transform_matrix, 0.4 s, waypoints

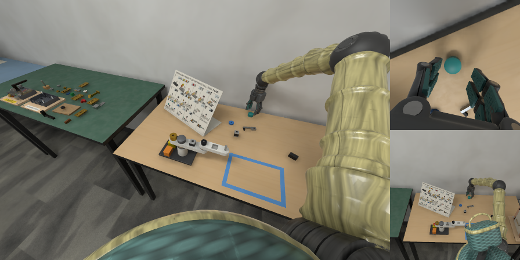R 818 -647 62, 0 1 -100, -96 -27 0, 61. Base. Head -16 45. Camera 129 -24 696, 68 -19 -71, -27 -96 0
matrix: 0.266 -0.964 -0.001 0.818 -0.964 -0.266 0.006 -0.647 -0.006 0.000 -1.000 0.062; gripper: 0.061
base: 0.000 0.000 0.000
head: -0.278 0.786

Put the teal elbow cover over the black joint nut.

matrix: 0.266 -0.964 0.007 0.821 -0.964 -0.266 0.004 -0.650 -0.002 -0.008 -1.000 0.052; gripper: 0.066
head: -0.276 0.786
